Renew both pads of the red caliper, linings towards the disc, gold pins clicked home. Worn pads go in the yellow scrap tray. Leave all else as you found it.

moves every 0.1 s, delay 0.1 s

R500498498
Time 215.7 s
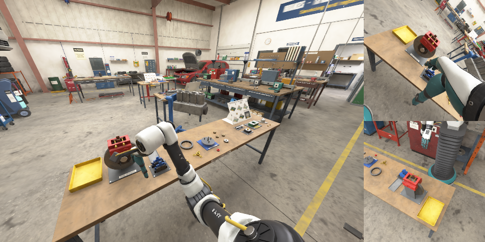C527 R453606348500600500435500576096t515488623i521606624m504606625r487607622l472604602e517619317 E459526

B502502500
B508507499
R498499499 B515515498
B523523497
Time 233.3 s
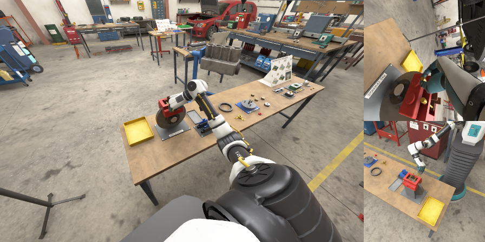C545 R486621394472586542412494453000t513537624i516558625m506545563r490542556l478542551e550606319 E465544

R508497481
R507498484
R505499489
R503500493
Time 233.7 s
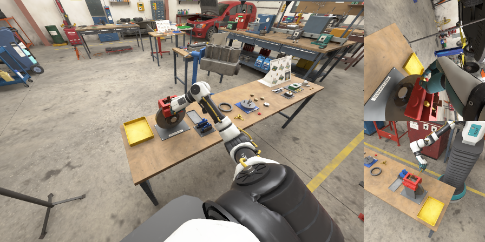C545 R489620389472586542412494453000t515537624i516558625m506545563r490542556l478542551e557606318 E465544

R501499496
R500498497500499500500
hold
hold
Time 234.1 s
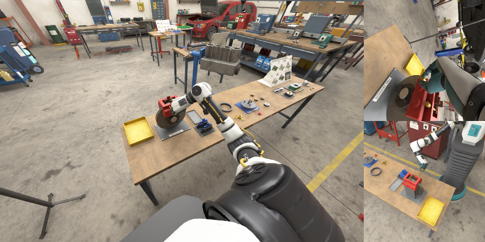C545 R489621387472587541412494452000t515537624i516558625m506545563r490542556l478542551e560605317 E465544

hold
Rt503521492i503479491
Rt499500500i500499500
Rt500498500i500502500
Rt500496500i500504500
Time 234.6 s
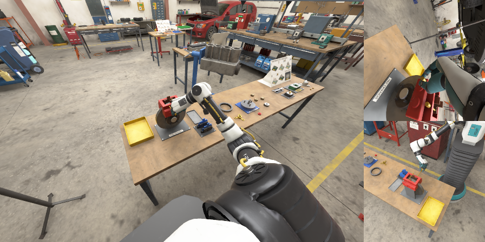C545 R490621387472587541412494452001t515536624i516559625m506545563r490542556l478542551e560605317 E465544

Rt500492500i500507500m500500502r500499502l500499501
Rt500491500i499508500m500497504r500497503l501497503
Rt500495500i499504500m500500505r500499506l500499504
Ri499500500m500498505r500499504l500499503
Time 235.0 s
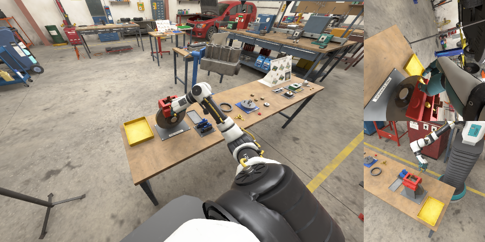C545 R489621387472586541413494452013t515527624i515567625m507543565r490540558l478540553e560605317 E465544

Ri500498500m500500507r500500503l500501504
Rr500500502l501499504
Ri500499500m500501504r500500502l501499504
Rr500500502
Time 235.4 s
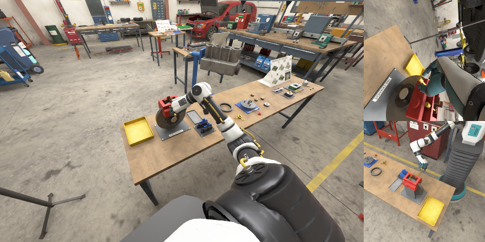C545 R490621387472586541413494452013t515527624i515566625m507543572r490540563l478539558e560605317 E465544

R500496499m500500502r500500502
R500492499
R500488503r500500502
R501485509
R502487520
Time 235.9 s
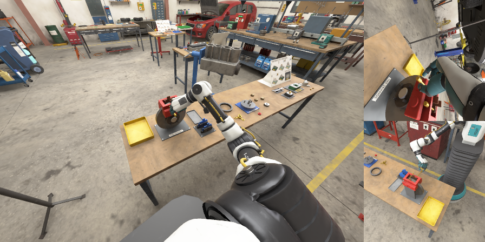C545 R490619388472587541413494452013t515527624i515566625m507543574r491540565l479539559e560604318 E465544

R503491531
R503497537
R503501538
R502506530
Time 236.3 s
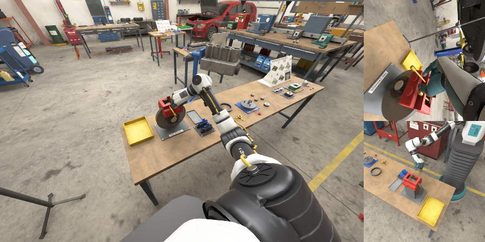C545 R491616399471587541413494452013t515527624i515566625m507543575r491540566l479539559e551601324 E465544

R500509520
R499510510
R499507504
R499503500
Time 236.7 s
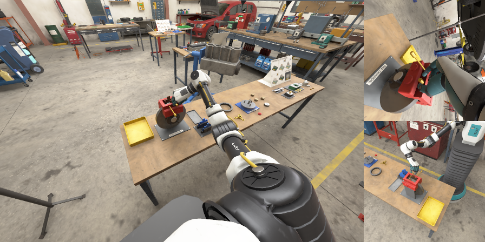C545 R492619408471587541413494452013t515527624i515566625m507543575r491540566l479539559e543597328 E465544

R499501499
hold
hold
hold
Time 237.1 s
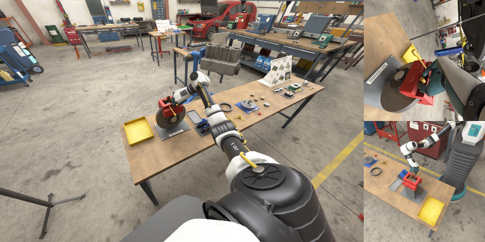C545 R491621409471587541413494452013t515527624i515566625m507543575r491540566l479539559e542597329 E465544

Rt500504500i500495500
hold
Rt500504500i501494500
Rt500504500i501494500
Rt500504500i501494500
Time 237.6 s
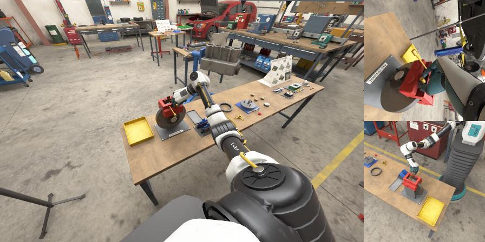C545 R491621409472586541413494452007t515530624i515562626m507543575r491540566l479539559e542597329 E465544

Rt500504500i500494500
Rt501506498i501492497m500500499
Rt502522492i504477490m500500497r500501498l500501498
Rt505536482i508465479r500500497l501500497
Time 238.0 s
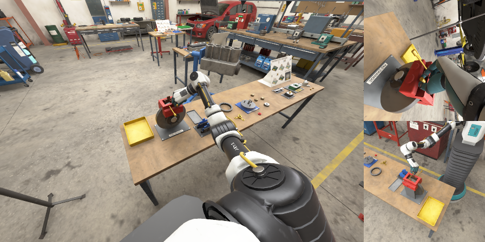C545 R491621409472587541413494452003t515532625i516558626m507543575r491540566l479539559e542597329 E465544

Rt505540478i508462475m500500497l501500497
Ri508461475m500500497r500500497l501500497
Rm500500497r499500497
R500497498m500500497l500500498
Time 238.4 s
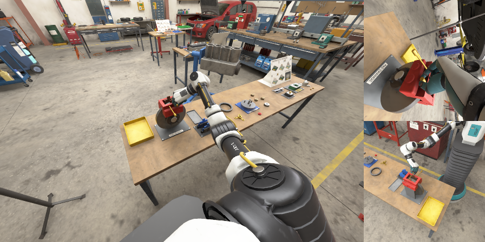C545 R491621409472587541413494452000t515535624i516556625m507543571r491540563l479539556e542597328 E465544

Rt506538479m500500497r500500497l500500498
hold
R500497497m500500497r500501497l500501498
R501497497
R502497495m500500497l500501498
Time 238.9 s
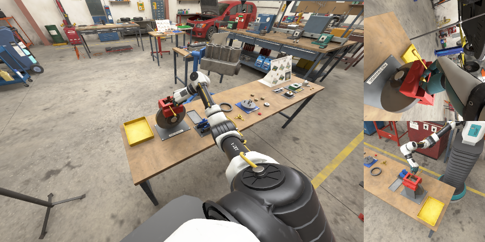C545 R491621409472586541413494452000t515535623i516557625m507543566r490540558l479540553e542597328 E465544

R502497494m500501498r500501498
R503497492
R504497490
R505497489m500501499r499502499l500501500
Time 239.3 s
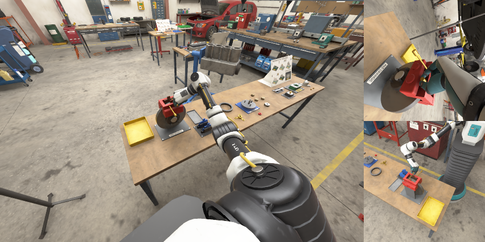C545 R492621408471586542412494452000t514535623i516557625m507544564r490541556l478541551e544598327 E465544

R505496487
R506496486
R508497484
R509497483
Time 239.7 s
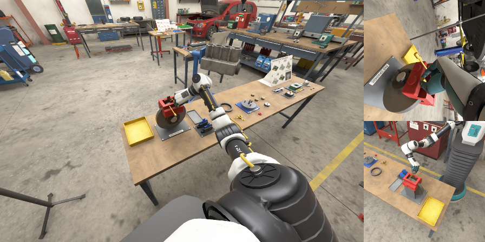C545 R494621405472586542412494452001t513536623i516557626m507545563r490543556l478542551e548599325 E465544

R509496481
R509496481
R509497481
R509497481
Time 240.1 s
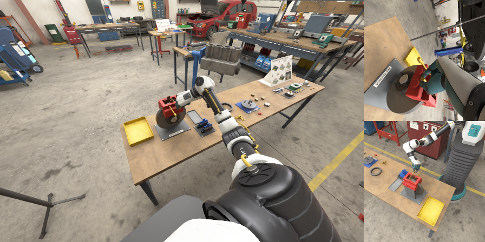C545 R496621400472586542412494452000t513536623i516557626m507545563r490543556l478542551e555601322 E465544

R509496481t509537480i509460474
R509497483
R507498487
R503499491
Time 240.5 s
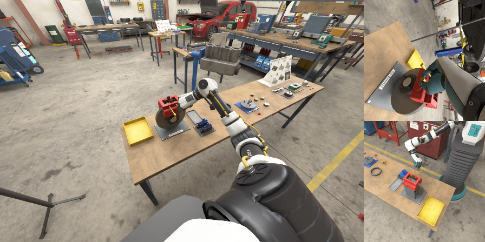C545 R499621395472586542412494452000t514536623i516557626m507545563r490543556l478542551e562600320 E465544

R501499494
R500499496
hold
hold
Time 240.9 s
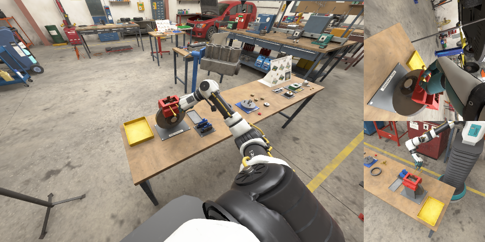C545 R500621393472587541413494452000t515536623i516557626m507545563r490543556l478542551e566599318 E465544

Rt504520492i504478490
Rt501500500i500499500
Rt500498500i500502500
Rt500497500i500504500
Rt500493500i499509499m500500502r500499502l500499502
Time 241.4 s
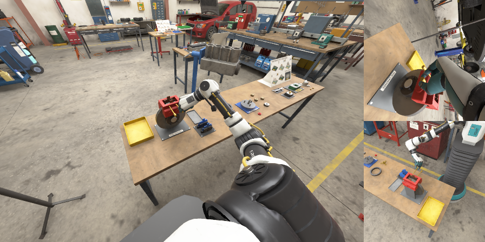C545 R500621393472587541413494452004t515533624i516559626m507545563r490543556l478542551e566599319 E465544

Rt500492500i499509499m500498506r501497503l500500503
Rt500495501i499506500m500499504r500498506l500499503
Rt501499500i500501500m499499507r500499504l501498505
Rt500501500r500500503
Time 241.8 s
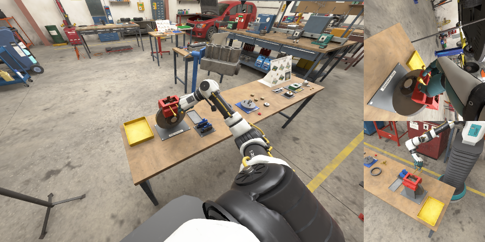C545 R500621393472586541413494452015t515526624i515568625m507544567r490540559l478541554e566599319 E465544

Rt500501500m499500505r500500502l500500503
Rm500500502r500500502l500500502
Rm500500502r500500502
R500497499m500500502r500500502
R500493499r500500502l501500501
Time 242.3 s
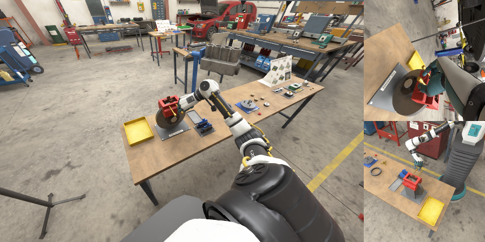C545 R500621393472586541413494452013t515527624i515567625m506543573r490540564l478539558e566599319 E465544

R500488499r500500502
R499483498
R499483498
R499486498
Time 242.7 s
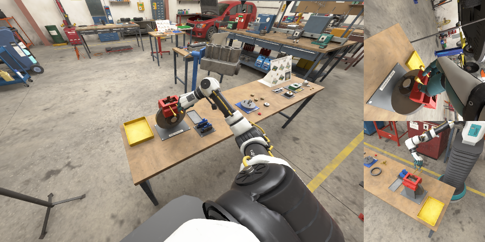C545 R500617393472586541412494452013t515527624i515567625m506543574r490540566l479539559e567598319 E465544

R499490499
hold
hold
hold
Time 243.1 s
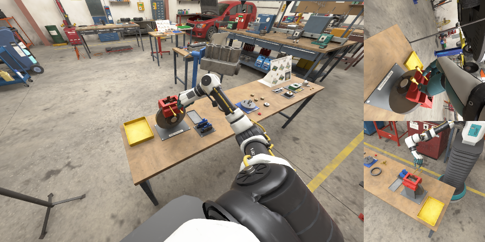C545 R500613393472586541413494452013t515527624i515567625m506543574r490540566l479539559e567597320 E465544

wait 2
R500498498t500499501i500501501m500500501
Rt500491502i500511502m500501511
Rt500477502i501521502m499513533
Rt500467499i505530499m498542547
Rt500470497i507527497m498553539
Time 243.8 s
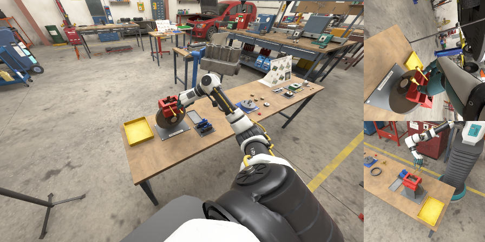C545 R500613393471586541413494452028t515518626i516578627m506544588r490540566l479539559e567596320 E465544

Ri506518497m501545517
Ri504508498m502528503
Rm502514499
hold
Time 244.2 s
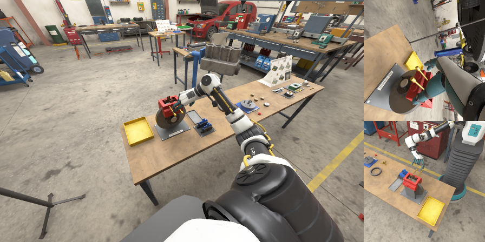C545 R500614393472587541413494452096t515489623i523605624m505599625r490540566l479539559e567596320 E465544

R498496500499502500500t500511501i500486501m500489500
R495492501498506499500t500515501i500484501m500488500
R491486505496513499500t500514501i500486501m500488500
R488481509494520499500t500511500i500489500m500488500
